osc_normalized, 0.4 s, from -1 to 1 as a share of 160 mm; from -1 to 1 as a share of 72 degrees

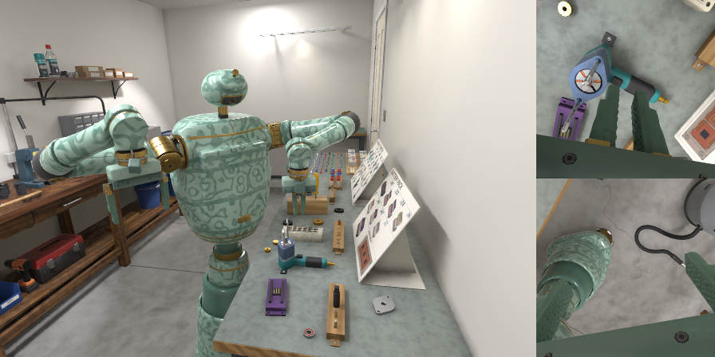R 328 -413 325, 0 1 -100, 0 -100 -1, 110. L 354 92 183, 1 -2 -100, 60 80 -1, 14. Base. Camera 1080 -610 613, -75 59 -29, 63 78 -4

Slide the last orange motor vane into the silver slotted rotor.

[0.000, 0.000, 0.000, 0.000, 0.000, 0.000, -1.00, -0.066, 0.416, -0.113, 0.004, 0.006, 0.221, 0.69, 0.000, 0.000, 0.000]
